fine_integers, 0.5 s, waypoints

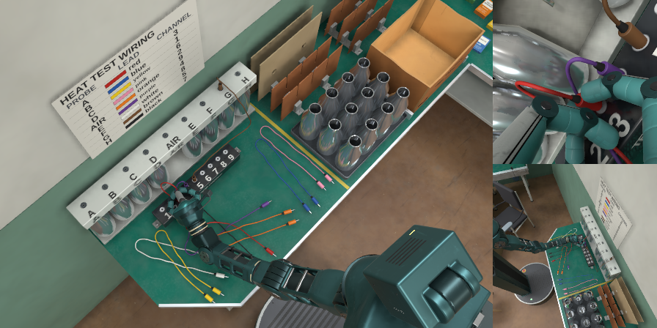R 690 -3 70, 88 -33 -34, -35 5 -94, 22, tips 0 30 106, 13 8 135, -10 6 135. Base. Camera 190 252 1505, 24 -30 -92, -77 -64 1
69018,-288,6989,-13028,17299,-12753,2173,0,2999,10634,1337,772,13521,-1046,604,13528,0,0,0

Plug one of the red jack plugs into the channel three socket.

69049,-192,5745,-13100,17365,-12677,592,0,2882,10451,478,238,12901,-88,101,12830,12,0,5
